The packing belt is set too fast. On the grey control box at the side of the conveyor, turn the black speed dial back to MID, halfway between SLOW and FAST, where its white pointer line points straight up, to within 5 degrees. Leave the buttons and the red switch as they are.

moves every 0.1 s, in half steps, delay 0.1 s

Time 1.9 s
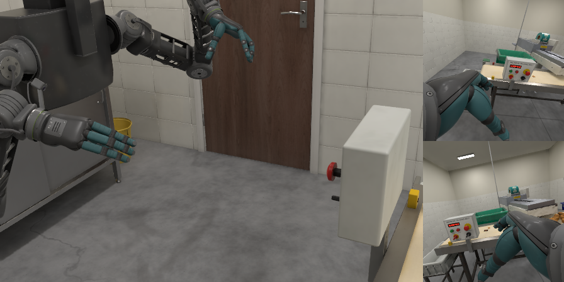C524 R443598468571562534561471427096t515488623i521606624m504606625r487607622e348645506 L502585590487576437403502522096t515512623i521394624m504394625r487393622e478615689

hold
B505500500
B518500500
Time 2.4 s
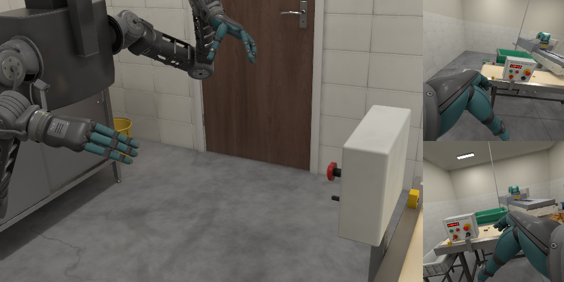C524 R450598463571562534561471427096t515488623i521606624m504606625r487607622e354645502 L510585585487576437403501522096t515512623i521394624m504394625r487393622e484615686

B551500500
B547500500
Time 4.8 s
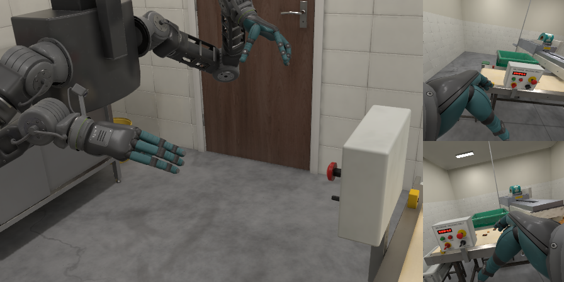C524 R467598454571562534561471427096t515488623i521606624m504606625r487607622e337614475 L527585576487576437403502522096t515512623i521394624m504394625r487393622e502615675

R512508503507496490500t500512501i500488501m500488500r500488500e489482495
R529520509518494480500t500514501i500487500m500488500r500489500
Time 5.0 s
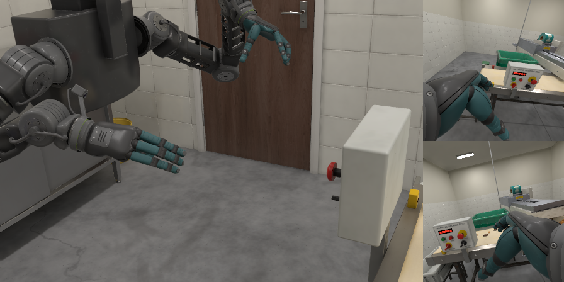C524 R468599455572559537562470427086t515496624i521596626m504597625r488597622e336611474 L527585576487576437403502522096t515512623i521394624m504394625r487393622e502615675

R546534516533490467500t500512500i500489500m500488500r500488500
R556542523543490457500t500512500i500488500m500488500r500488500
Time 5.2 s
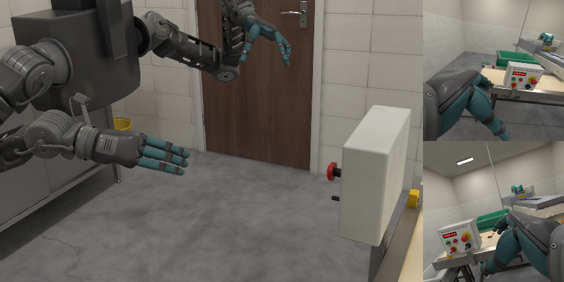C524 R474603457578541548561472425068t515506625i521587625m504589625r488589622e337614475 L527585576487576437403502522096t515512623i521394624m504394625r487393622e502615675

R559546524549496455500t500512500i500488500m500488500r500488500
R559546527551500458500t500506500i500494500
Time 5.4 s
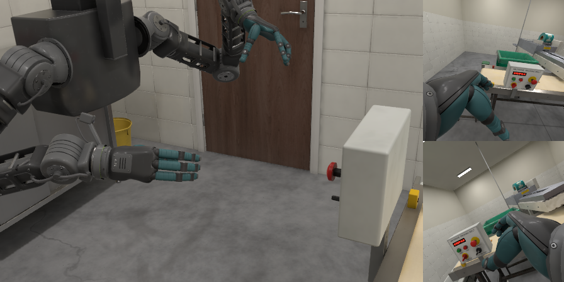C524 R481607460582519554557477421053t515513625i521580625m504581625r488582622e342622477 L527585576487576437403502522096t515512623i521394624m504394625r487393622e502615675

R559548531554504461500t500509500i500496500m500498500r500494500
R562548534556506465500t500501500i500497500m500497500
